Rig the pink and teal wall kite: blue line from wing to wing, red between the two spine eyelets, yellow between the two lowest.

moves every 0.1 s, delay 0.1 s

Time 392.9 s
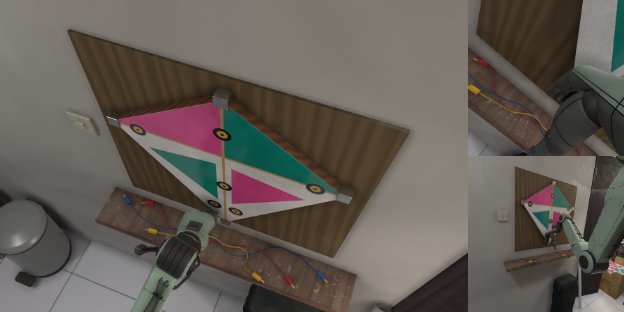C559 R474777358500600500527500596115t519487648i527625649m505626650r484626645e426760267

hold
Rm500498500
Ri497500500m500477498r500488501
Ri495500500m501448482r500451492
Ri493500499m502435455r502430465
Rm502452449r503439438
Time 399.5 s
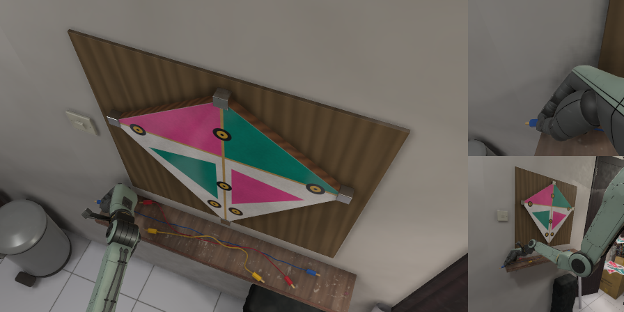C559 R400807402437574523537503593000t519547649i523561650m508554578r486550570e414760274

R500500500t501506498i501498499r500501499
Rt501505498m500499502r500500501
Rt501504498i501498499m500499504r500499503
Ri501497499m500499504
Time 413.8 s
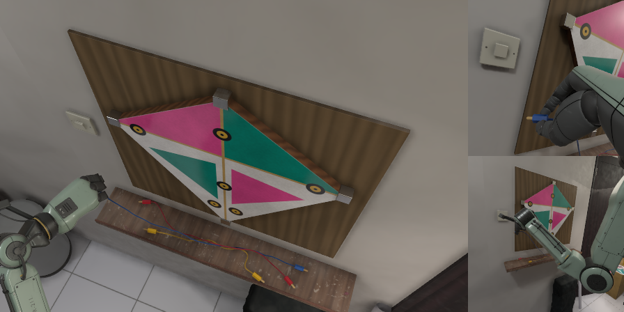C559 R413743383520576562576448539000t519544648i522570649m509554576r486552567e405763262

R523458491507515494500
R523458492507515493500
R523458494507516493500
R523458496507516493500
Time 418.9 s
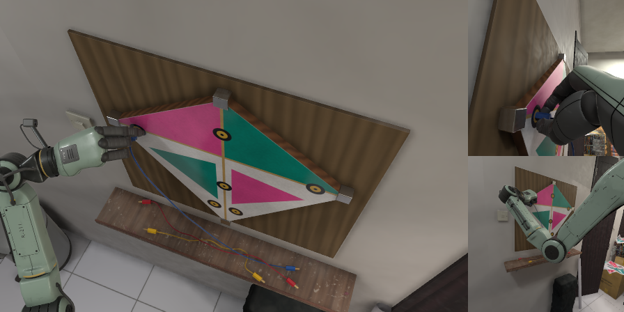C559 R445697389574548547563426476000t520547647i523573650m509554576r486552567e398748300

hold
hold
R500500500t503521491i503475490
Rt501507498i501491498
R500501500t500499500i500501500
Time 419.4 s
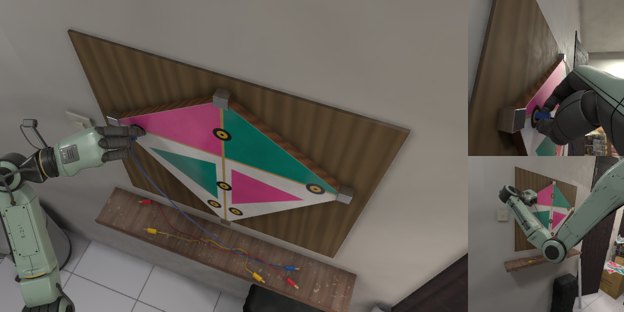C559 R445697389574548547563426477000t519547647i523573650m509554576r486552567e398748300

hold
hold
Rt500499500i500500499
Rt500497500i500502500
Rt500491500i499505499m500499504r500498503
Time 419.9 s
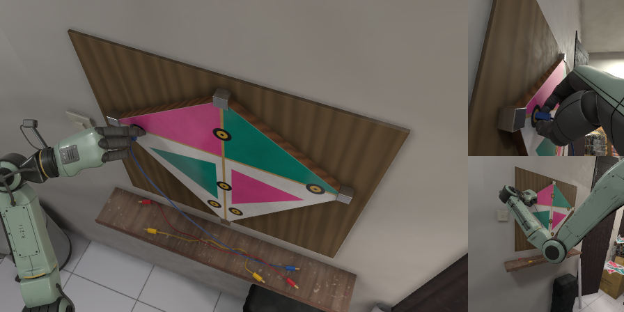C559 R445697389574548547563426477001t519544647i522575650m509554576r486552567e398748300

Rt500491501i498505500m500499508r500497507
R500499500i498502500m500498509r500497508
R497497499499500500500i499499500m499500507r500498507
R494494496497499499500m499500505r500500506
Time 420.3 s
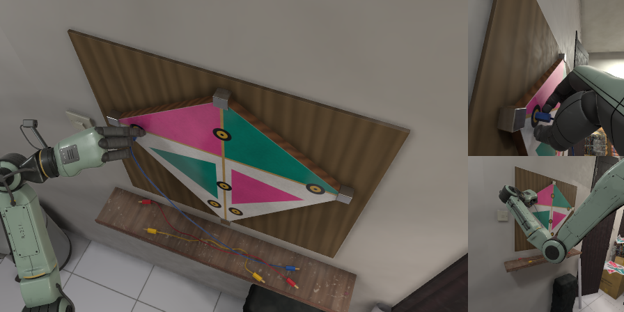C559 R445697389574549547563426477011t519536648i521580650m509552584r487549575e398748300

R489489490494497498500r500500504
R488488482491496498500i500499500m500500503
R493491472489496498500
R502498465488495497500
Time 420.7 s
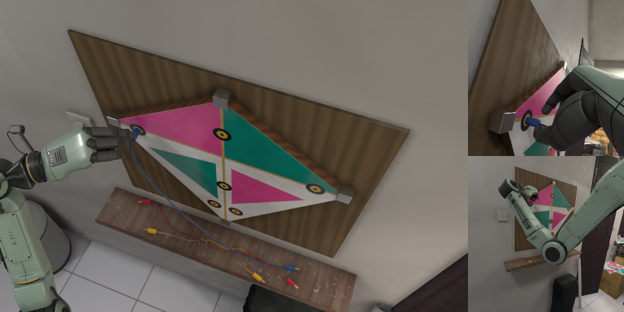C559 R440693383573552545562422488011t519535648i521578650m508552589r487548579e396748299

R513508462487494497500
R521517461485495497500
R526524464485495496500
R529529470486496495500
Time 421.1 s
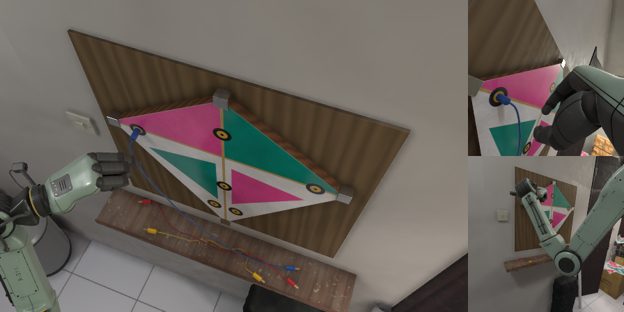C559 R446698366572558539558420511011t519535648i521578650m508552589r487548579e400756286

R531533475486496495500
R532535479486496496500
R532537483487496496500
R532538486487496496500
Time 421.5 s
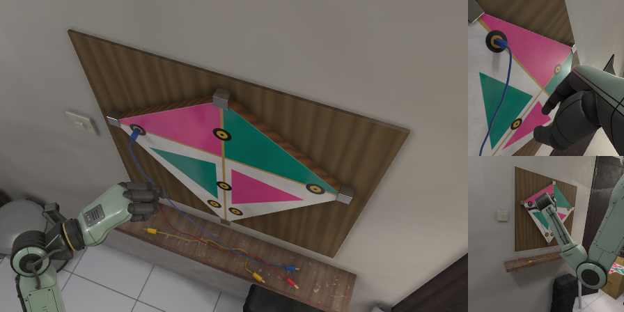C559 R461713355573560531551421532011t519535648i521578650m508552589r487548579e408762265

R533538488487496496500
R533539490487496495500
R533540492487496495500
R534539494488496496500
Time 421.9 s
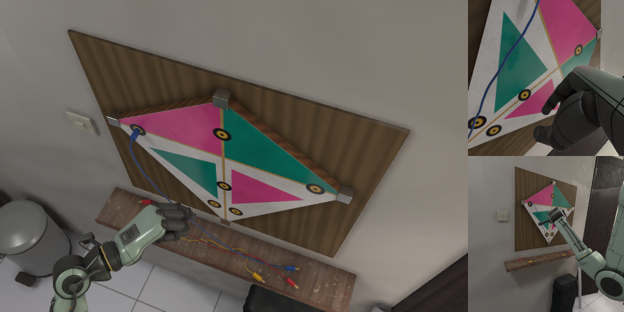C559 R475730349576561524544426551011t519535648i521578650m508552589r487548579e410764247

R534539496488496496500
R534540498487496495500
R534540499487495495500
R535540500487495496500
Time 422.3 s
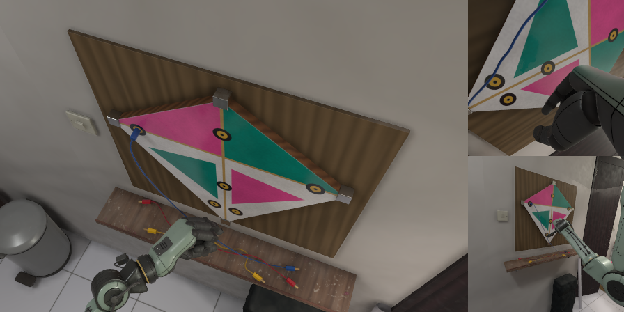C559 R491748347578560516535435568011t519535648i521578650m508552589r487548579e407764240

R535540501487496496500
R535539502486495496500
R535539503486495496500
R536539504487495496500
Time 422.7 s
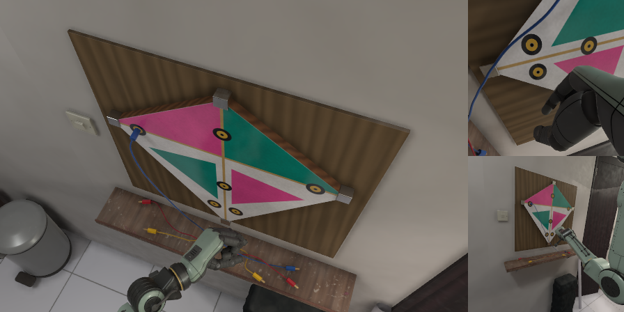C559 R506765346581558510526450582011t519535648i521578650m508552589r487548579e408764243

R536539505486495496500
R536538505486495496500
R537538506486494496500
R535536506486494496500
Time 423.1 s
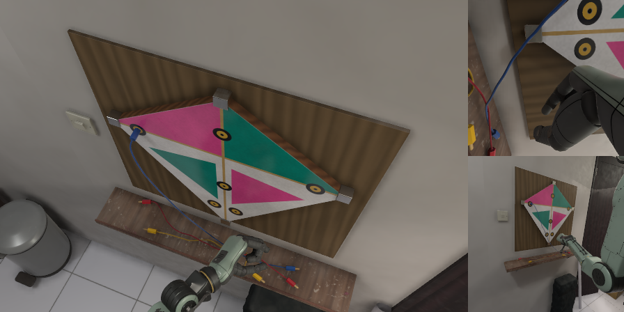C559 R522783347584554504517467593011t519535648i521578650m508552589r487548579e413764250

R531532506487495497500
R525527506489496498500
R519521505491496498500
R513515503493497499500
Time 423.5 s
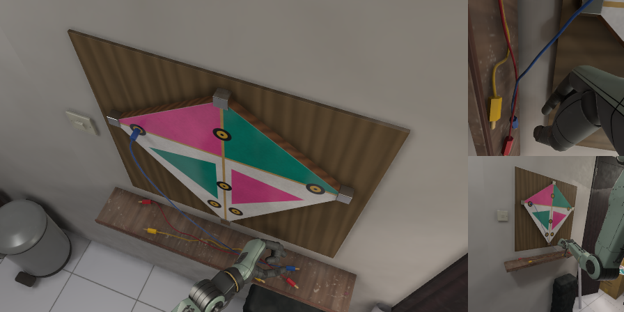C559 R535796349586551500509484598011t519535648i521578650m508552589r487548579e423762259

R506509502495498499500
R502505501
R501502500499500500500
R500500500
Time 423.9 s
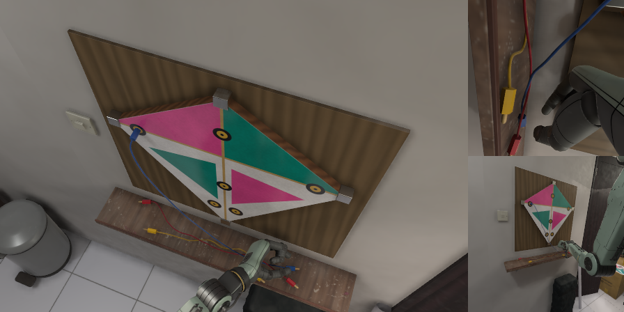C559 R538800350587550499507490599011t519535648i521578650m508552589r487548579e426762261

hold
hold
R502504500500499498500
R503508500500499495500
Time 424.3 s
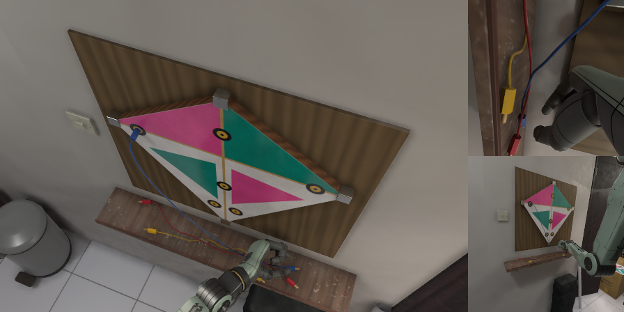C559 R538800350587549499507490599011t519535648i521578650m508552589r487548579e426762261

R504512501500499493500
R504515501499499493500
R502515501499499494500
R499513501500498497500
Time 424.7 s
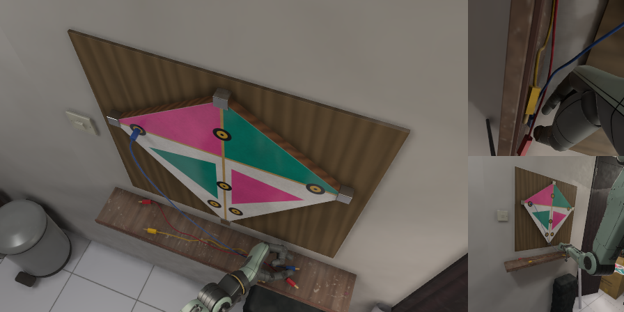C559 R540805350591541500504491600011t519535648i521578650m508552589r487548579e427761262

R498510501
R499506501
R499503501
hold
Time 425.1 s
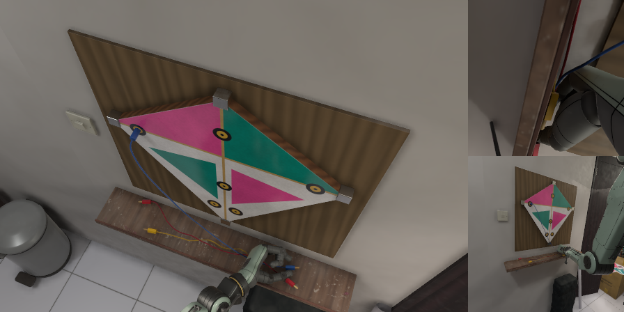C559 R540809350592539501502491600011t518535648i521578650m508552589r487548579e428761263

hold
Rt502499500
hold
Rt503499501
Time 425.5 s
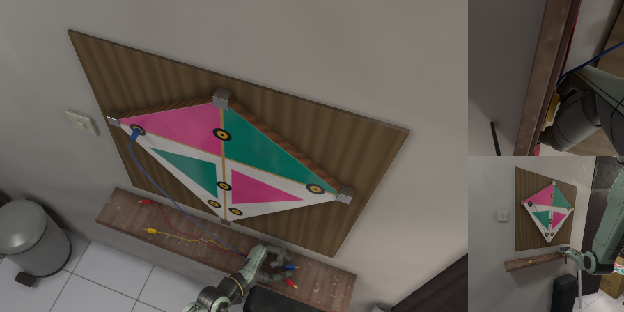C559 R539809350592539501502491600011t518535648i521578650m508552589r487548579e428761263

hold
hold
Rt504499500
hold
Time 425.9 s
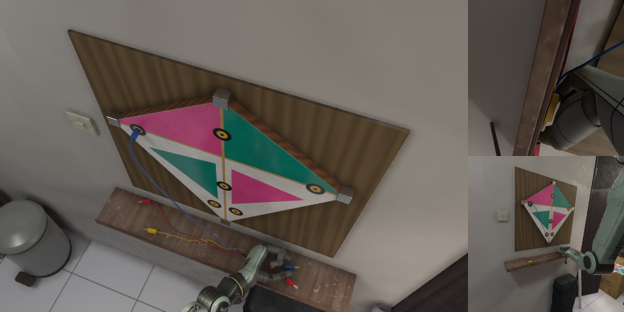C559 R539809351592539501502491600011t518535649i521578650m508552589r487548579e428761263

Rt504501500
R501501498502500500500t502505500i500496500
R502501497504500500500t501505500i500495500
R501502497505500500500t501505500i500495500
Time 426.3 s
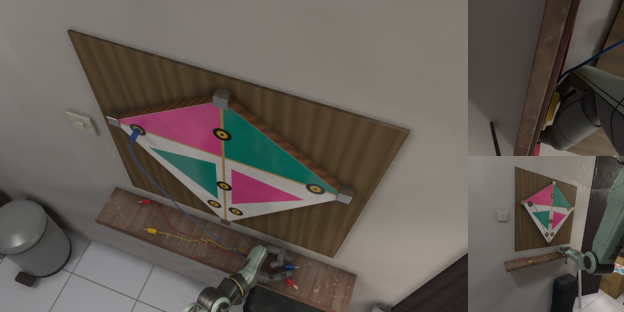C559 R540809350592539502502489599008t518537649i521576650m508552589r487548579e428761263

R500503499504500500500t501505500i500495500
Rt502504500i501495500
R500502500501500500500t503505500i501495500
Rt503502499i500497499
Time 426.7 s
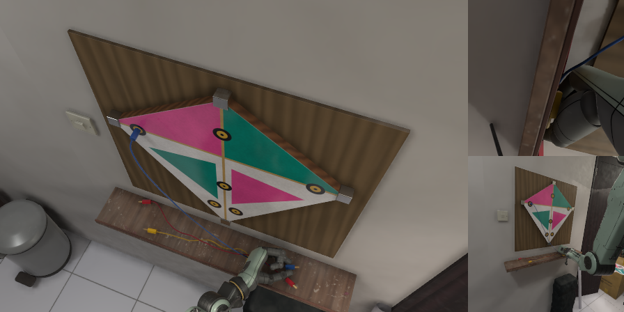C559 R539809350592539504502485599002t516540649i521572651m508552589r487548579e427761262

R500501500t504507499i501493498m500500499r500500499
Rt505511497i502489496m500500496r500500496
Rt504512497i502488496
Rm500500496r500500496
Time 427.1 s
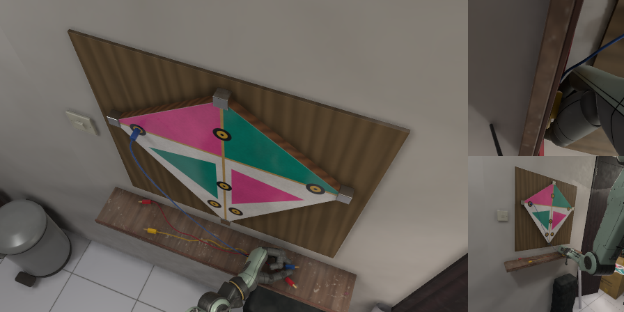C559 R540809350592539504502485599000t516542648i522570650m508552587r487548577e427761262

Rm500500496r500500497
Rm500500496r500500497
Rm500500496r500501497
hold
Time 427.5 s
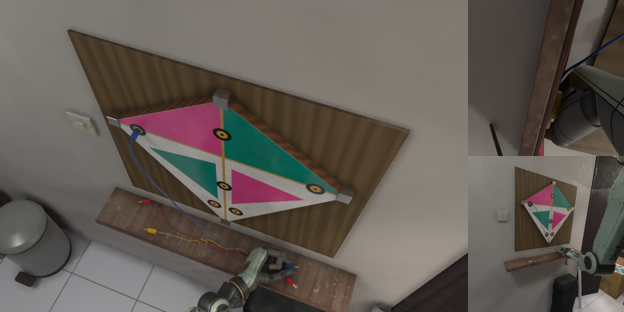C559 R540809350592539504502485599000t516542648i521570650m508552582r487548573e427761262

R500500500m500500496r500501497
hold
R500499500m500500497r500501497
R500498500m500501497
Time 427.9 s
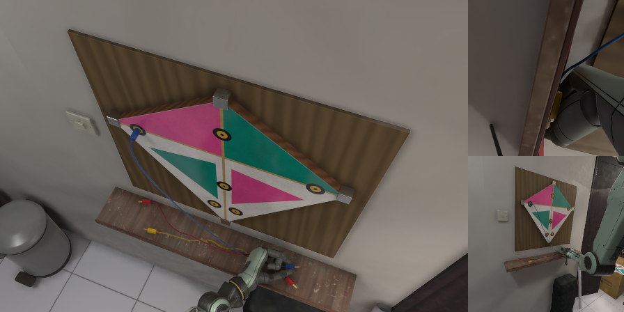C559 R540809350592539504502485599000t516542648i522570650m508553578r487550570e427761262

R500497500t504509498i501491498r500501498
R500495500t504506499i501494499m500501499r500501499
R500493500t503505499i500495499m500500502r500500501
R500491500i501494498m500500503r500500503
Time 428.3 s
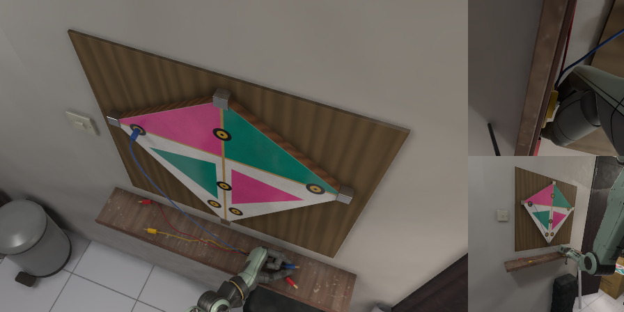C559 R539808350592539504502485599001t518542649i522570651m508554576r486551568e427761262

R500489500m500500503r500499503
R500490500m500500503
hold
hold
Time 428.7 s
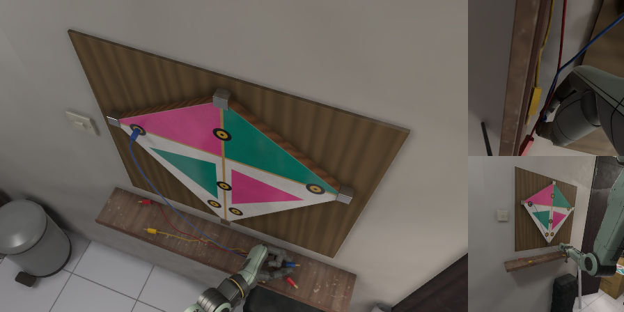C559 R539804350592539504502485599001t518542649i522570650m508553580r487550571e426762261

hold
hold
R500499500
R499496499
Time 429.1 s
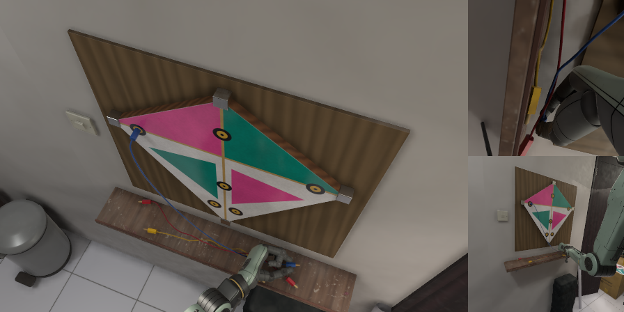C559 R540804350592539504502485599001t518542649i522570650m508553580r487550571e426762261

R499492497500501500500
R498485495500503500500
R497475494501503500500
R497463491501503500500
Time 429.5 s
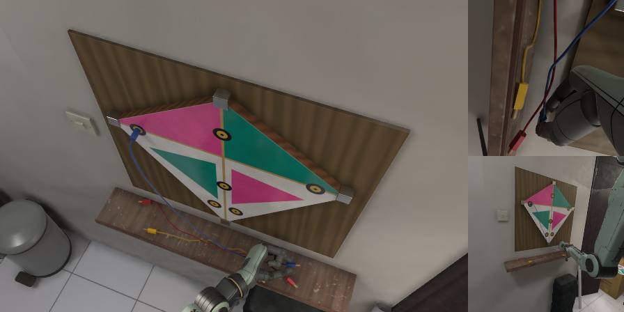C559 R539799348592539502505484599001t518542649i522570650m508553581r487550571e425762260

R497455489501503501500
R498450490t502507498r500500501
R498448490501500501500t502508498i501493498m500500499
R499447491502497501500t502509498i501492498m500500498r500501499
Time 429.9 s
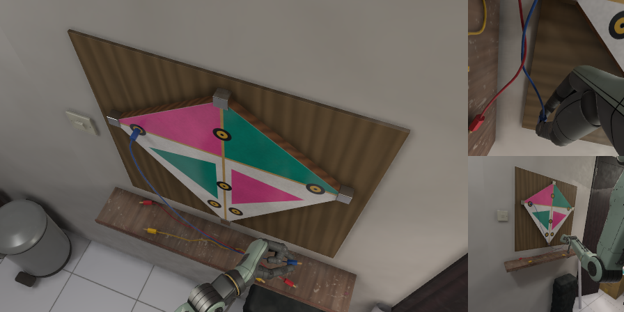C559 R537778344592540500507483598001t518542649i522570650m508553580r487550571e421763256

R500447493503495501500i501490497m500500497r500501498
R501446493503494501500t502510497m500500497r500501497
R501447493504492502500t503512497i502488496
R502447493505490503500r500501498
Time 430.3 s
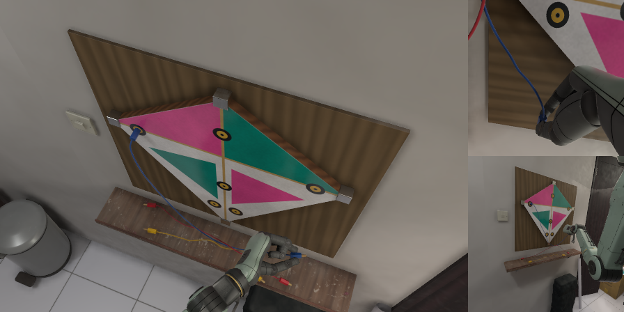C559 R537754341590542510499479598000t518542649i521569650m508553577r486551569e422763256

R502447493505488503500i502489496m500501499
R502449493505485504500
R502452493506484504500
R503456493507483504500
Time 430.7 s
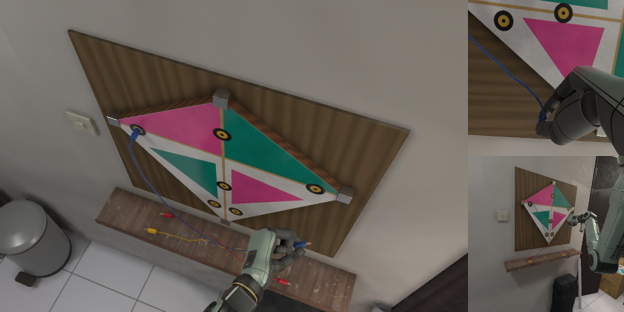C559 R536732339584545531481471594000t518542649i522569650m508554576r486552568e433761259

R503460493507483505500
R503464493506483505500
R503467494506483505500
R504469495506484505500
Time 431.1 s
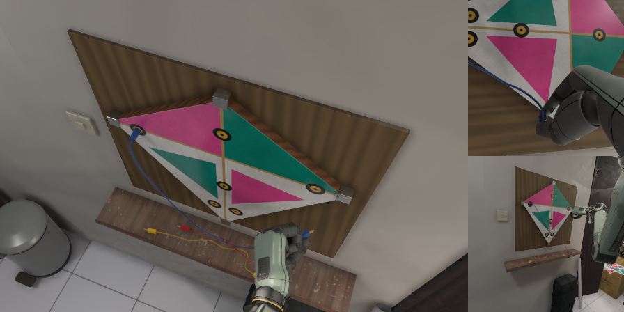C559 R536714337570545556459460582000t518542649i522569650m508554576r486552568e449755260

R504471497507484505500
R504475498507483505500
R504479498507483505500t502510497i501490497
R504483500507484505500t502511497
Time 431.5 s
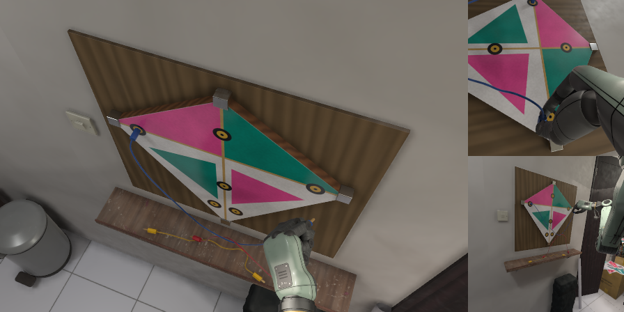C559 R536702336549542576443449565000t518542649i522569650m508554576r486552568e464747259

R505487502507484505500t502510497
R505490504506484505500t502506498i501493498
R505493506506484505500i501494498m500499502r500499502
R507496510506484505500t502506499m500499503
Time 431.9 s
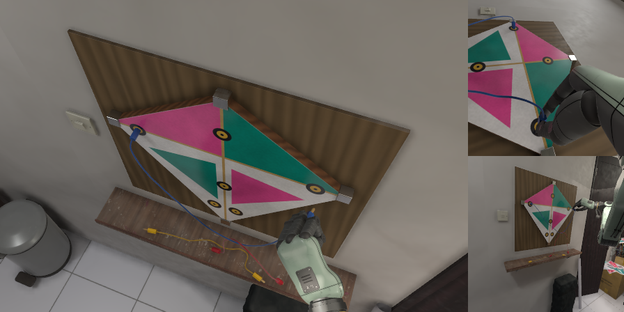C559 R537696338525537590434439544001t518542649i521570650m508554576r486552568e475739259

R508497512506486505500r500499503
R505498510504491503500m500499502r500499502
R503500506502495501500r500499502
hold
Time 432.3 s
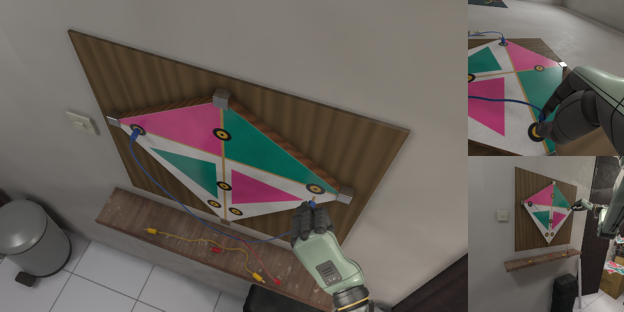C559 R539695342506530595431433526000t518542649i522570650m508553579r487550571e483731263

hold
R499500500
hold
hold
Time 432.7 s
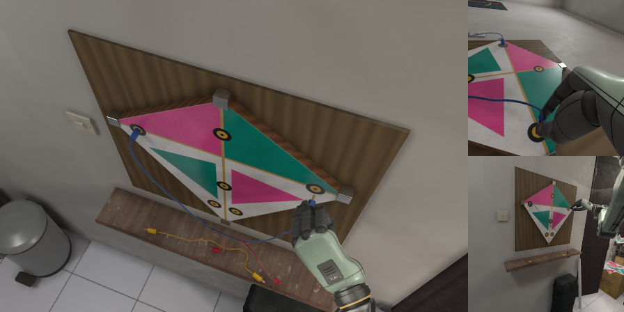C559 R539695343506530595431432525000t518542649i522570650m508553580r487550571e484729263

R501500503497500501500t502508497i501493498m500500501
R501500506495500502500t502513496i502488497
R501499507494500503500t503516495i503484495m500501499r500501498
R502499507494500503500m500501497r500501497
